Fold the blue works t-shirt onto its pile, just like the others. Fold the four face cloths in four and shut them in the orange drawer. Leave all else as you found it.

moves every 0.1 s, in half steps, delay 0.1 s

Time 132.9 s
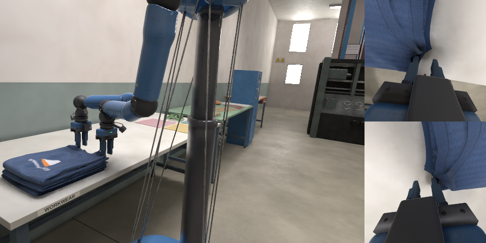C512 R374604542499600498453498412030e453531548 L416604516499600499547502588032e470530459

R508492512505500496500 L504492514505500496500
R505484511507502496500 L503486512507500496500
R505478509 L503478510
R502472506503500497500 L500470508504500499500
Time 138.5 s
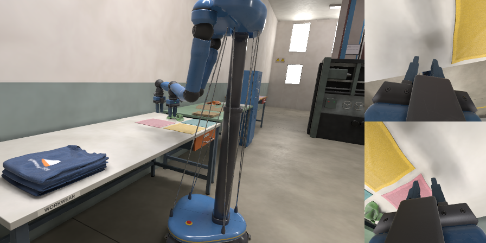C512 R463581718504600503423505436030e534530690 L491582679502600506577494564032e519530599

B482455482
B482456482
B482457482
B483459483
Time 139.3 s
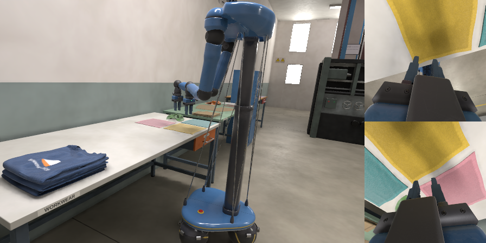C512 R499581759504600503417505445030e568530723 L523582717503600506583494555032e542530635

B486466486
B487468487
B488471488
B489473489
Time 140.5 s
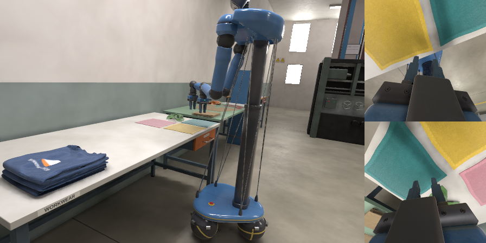C512 R534582791505600502412505452030e600530750 L554582747503600506588495547032e566530665

B498494497
hold
B499499500
hold
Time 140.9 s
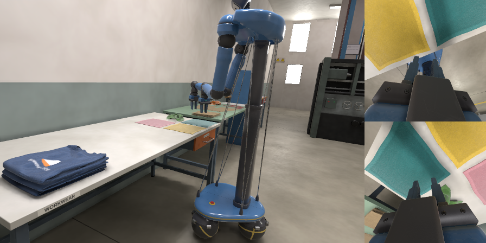C512 R536581793505600502412505453030e603530752 L556582749503600506588495547032e568530667

hold
hold
hold
R498502501500504500500 L496502501
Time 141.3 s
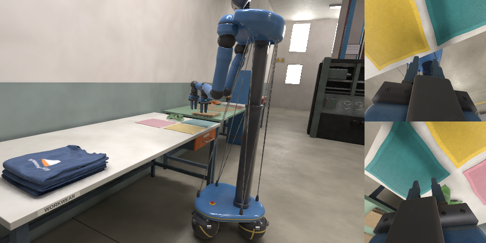C512 R536581792505600502412505453030e603530752 L556582749503600506588494547032e568530667

R494504500500508500500 L488504503
R489508497501514502500 L476508504500502500500
R484512494501522502510 L466512503501502502509
R479516493501528502500 L455516504499502502500
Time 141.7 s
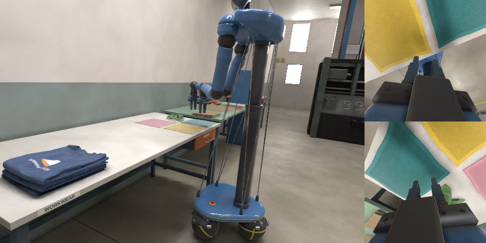C512 R534583792504600502408505461030e602530753 L552583750503600506589494546032e568530668

R476518494502532501520 L448520506499504502518
R475520492502536501500 L445520505498504501500
R475520492501536502500 L444520501500504500500
R477520492501536502500 L444520499501504502500
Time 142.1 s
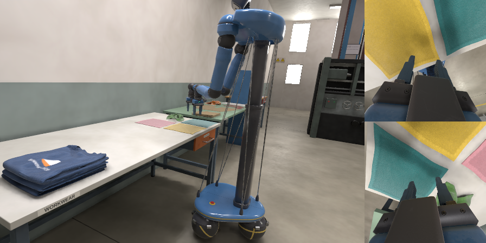C512 R529587791504600502401504485050e599529753 L541587751502600505590496544050e565529672

R476518490501536502500 L443518497499504502500
R476518488501536502500 L443518495499504502500
R478518487501536502500 L444518493499504502500
R478518489501536502500 L443518489499504502500
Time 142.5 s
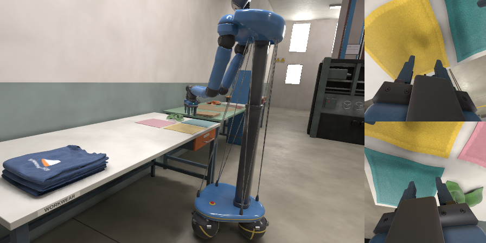C512 R524592788503600502401503513050e595528754 L528592750501600504591497541050e560527675

R478518489501536504500 L442518487
R478518487501536502500 L444518486501504502500
R478516487501536502500 L446518484499504502500
R480516487501536502500 L445516480498504501500
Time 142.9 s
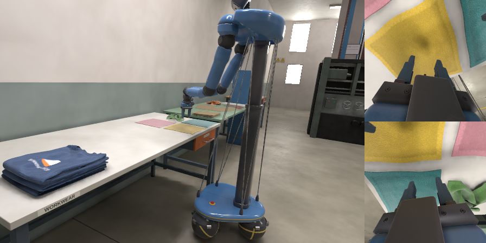C512 R519596786503600501408502540050e591527755 L516596747501600504592498538050e555526677

R481518484501534502500 L445516480498504501500
R481518484501536502500 L446516477499504502500
R482516486501536502500 L446516476499504502500
R483516484499536502500 L449516473498504501500
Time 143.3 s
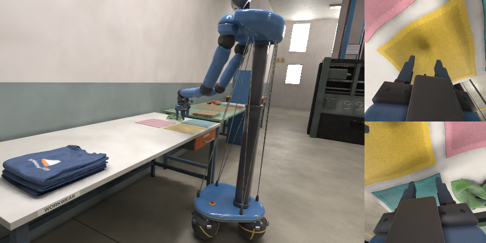C512 R514600783502600501423500563050e587525755 L503600743500600502594499535050e550524678

R483516484499536502500 L448514471500504500500
R483516484501536502500 L450514468501504502500
R483516484500536500500 L451516466499504502500
R485514483498536501500 L453514465498504501500
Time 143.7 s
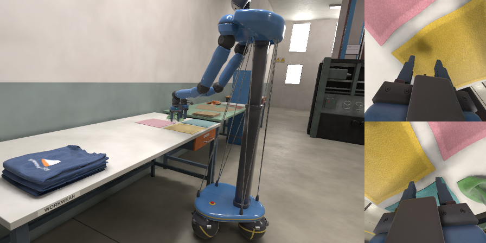C512 R511604779501600501443500582050e584524755 L492604736500600502595499532050e544522678

R485512483499534502500 L453512465498504501500
R489512484501530502500 L462512469498504501500
R491510488500526500500 L470508473498504501500
R493506491500518500500 L480506481
